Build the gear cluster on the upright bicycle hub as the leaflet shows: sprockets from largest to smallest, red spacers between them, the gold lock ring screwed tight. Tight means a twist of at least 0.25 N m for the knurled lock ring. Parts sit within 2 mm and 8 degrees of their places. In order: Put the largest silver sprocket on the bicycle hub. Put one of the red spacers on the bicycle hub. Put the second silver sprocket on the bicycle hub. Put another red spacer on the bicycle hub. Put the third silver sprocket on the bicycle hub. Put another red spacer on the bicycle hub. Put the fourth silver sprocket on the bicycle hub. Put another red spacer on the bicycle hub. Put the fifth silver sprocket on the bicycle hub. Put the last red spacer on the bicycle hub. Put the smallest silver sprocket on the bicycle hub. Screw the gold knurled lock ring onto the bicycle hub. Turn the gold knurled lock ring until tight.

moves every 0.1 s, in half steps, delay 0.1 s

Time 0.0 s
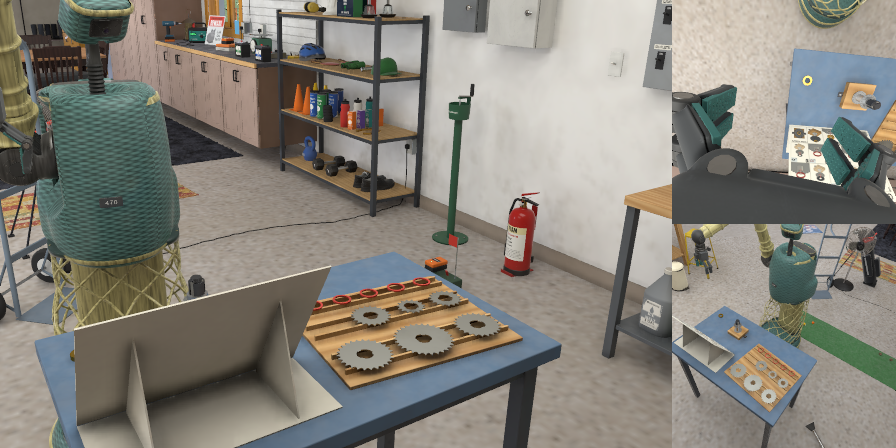C520 R350583523500600500594500534112e307495631

hold
B500500503
B500500511
B500500522
R504500501 B500500534
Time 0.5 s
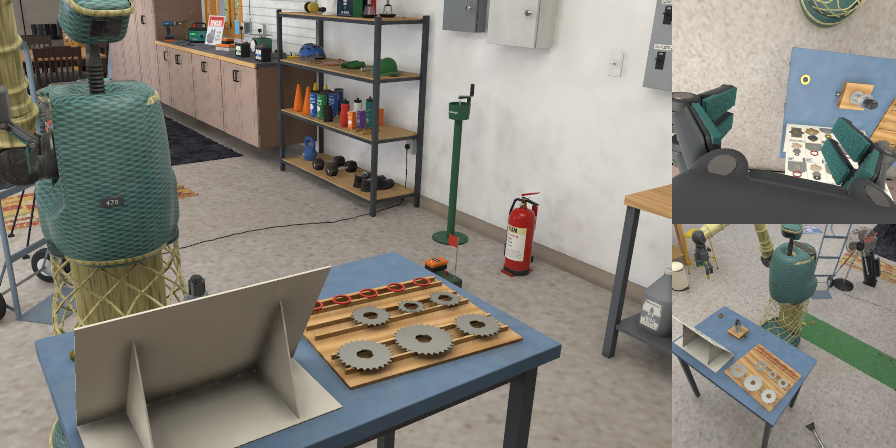C520 R354583523500600500593499537112e308495631

R506500501 B500500544
B500500553
B500500560
R502500502 B500500567
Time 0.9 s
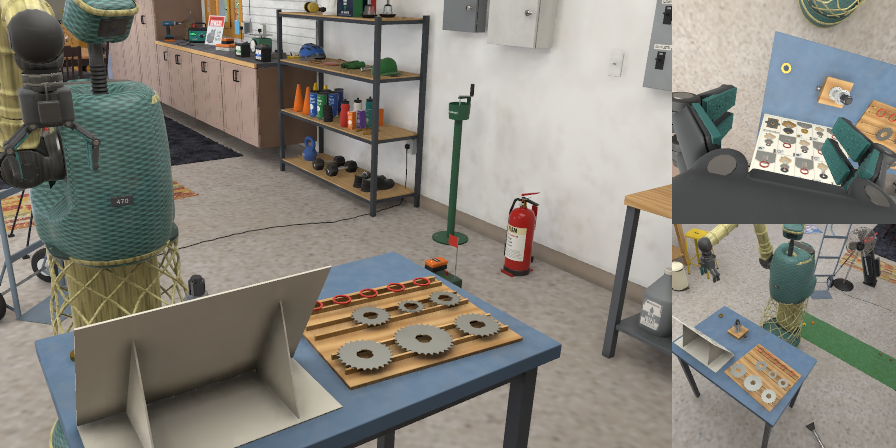C520 R382583529500600501587499550112e320495628

B500500572
B500500575
B500500577
R500498502 B500500577
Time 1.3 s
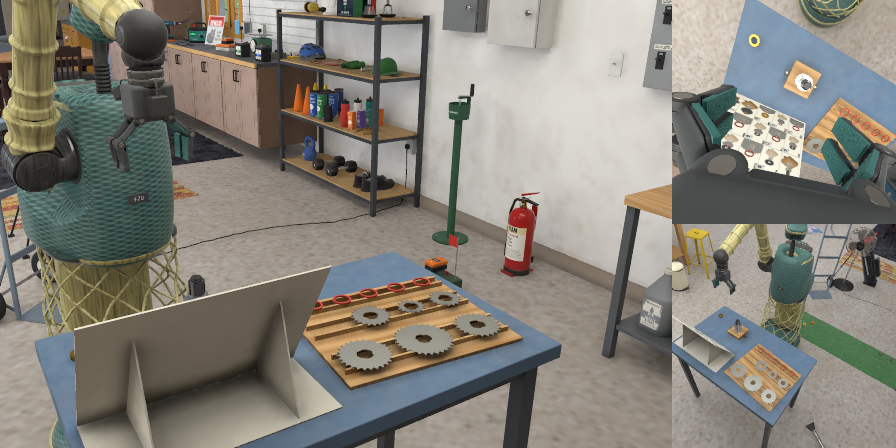C520 R423583544500600501574500568112e339495628

B500500575
B500500572
B500500567
B500500560
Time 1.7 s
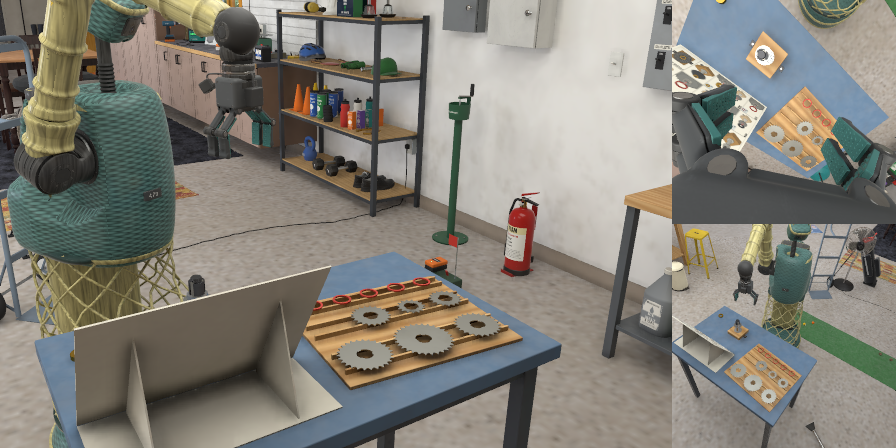C520 R459583570500600500556500583112e358495632

B500500553
R498500498 B500500544
B500500533
R498500498 B500500522
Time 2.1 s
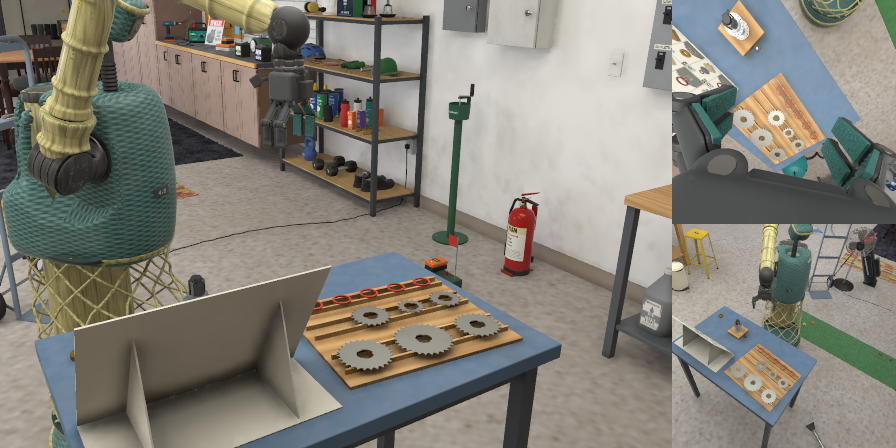C520 R479583590500600500543500590112e372495637

B500500512
R497498496 B504500509
B514500519
R504502501 B526501535
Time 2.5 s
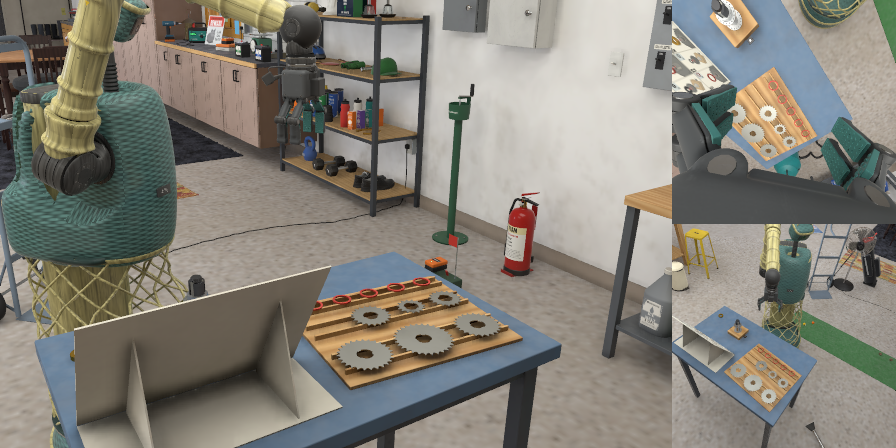C520 R485583596500600500539500592112e376495639

B536502549
B542502557
R503500504 B543502559
B541502557
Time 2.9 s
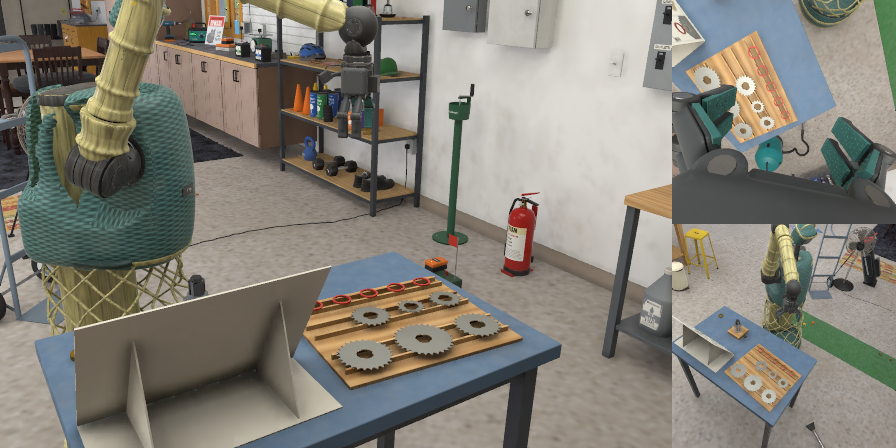C520 R518583616500600500524500597112e400495641

B534502546
B523501531
R494496499 B510500513
R489494494
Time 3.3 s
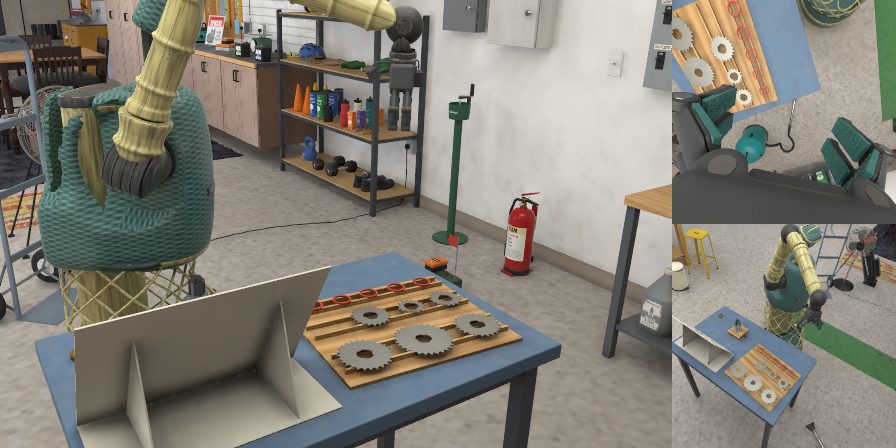C520 R541584636499600500512500599112e423495646

hold
hold
R505502503
hold
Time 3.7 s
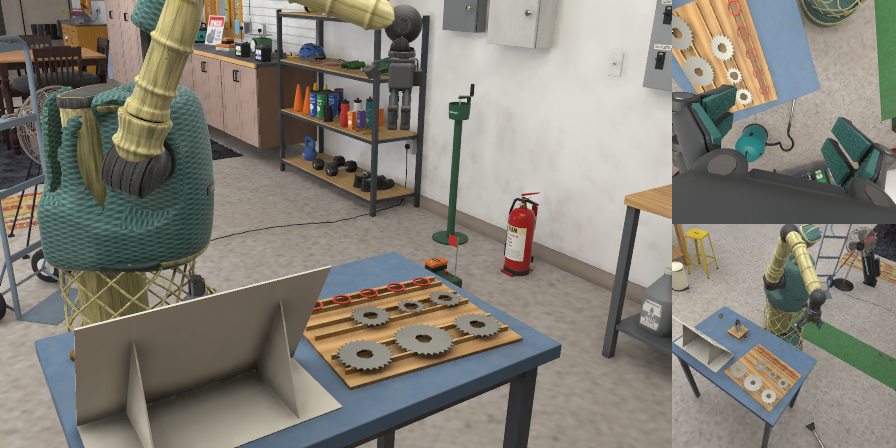C520 R540584635500600500512500599112e424495646

hold
hold
hold
hold
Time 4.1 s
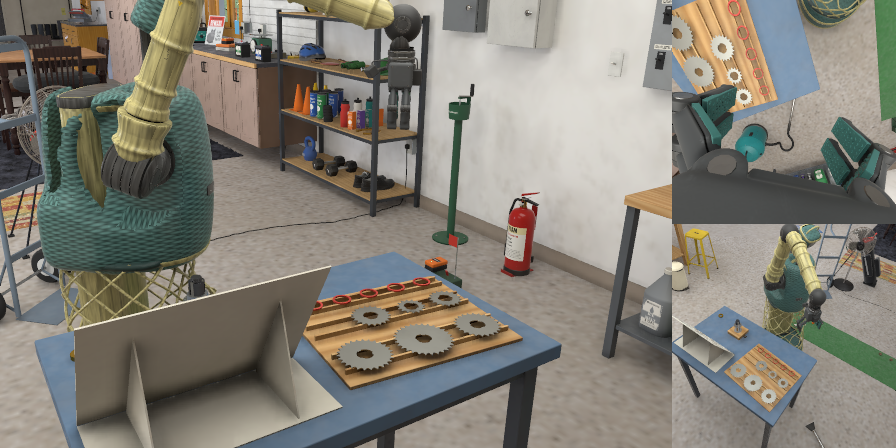C520 R540583635500600500512500599112e424495646

hold
Re498500470
Re496502438
Re497504427
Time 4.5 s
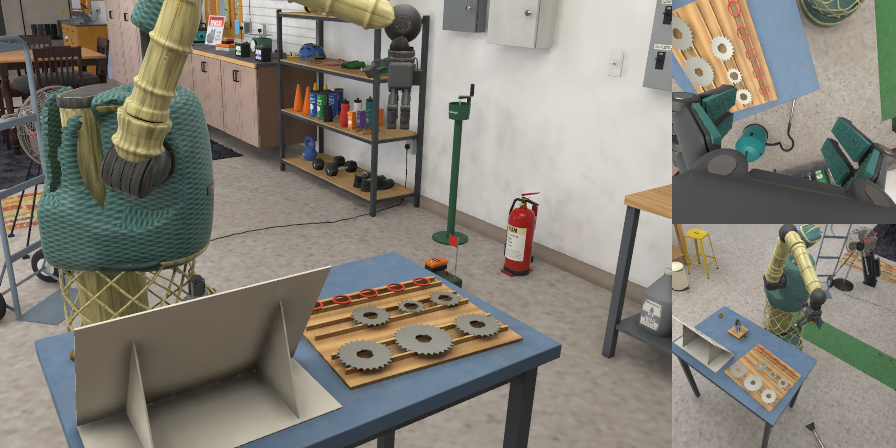C520 R540583635500600500512500599112e424495643

Re499508427
R500500502e501512427
Re503514426
Re503516428
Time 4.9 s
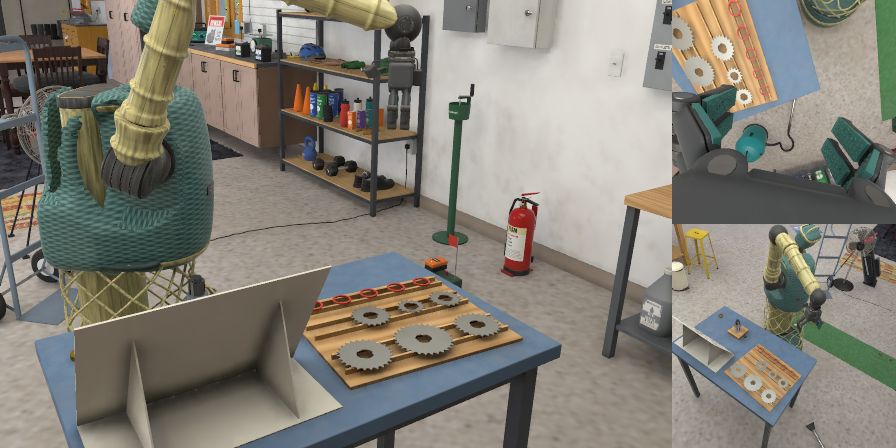C520 R540583635500600500512500599112e423497628

Re505520428
Re507524429
Re508526433
R500502500e510530433
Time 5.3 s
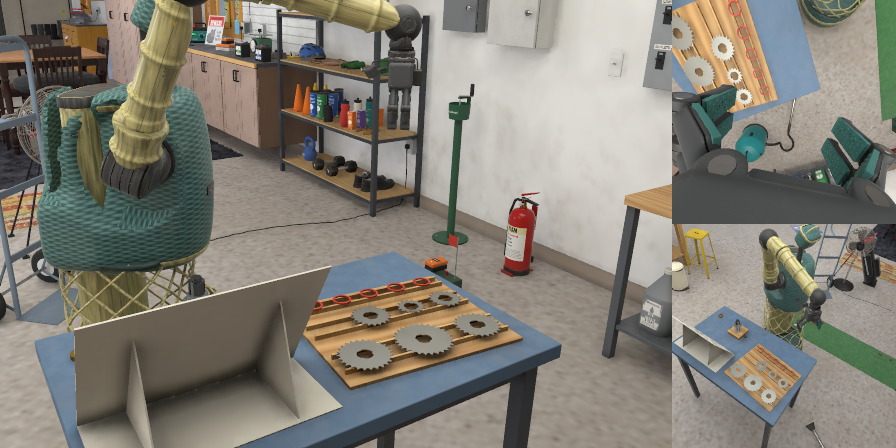C520 R540583635500600500512500599112e424501612

Re512532435
Re515534436
Re515538438
Re518540442
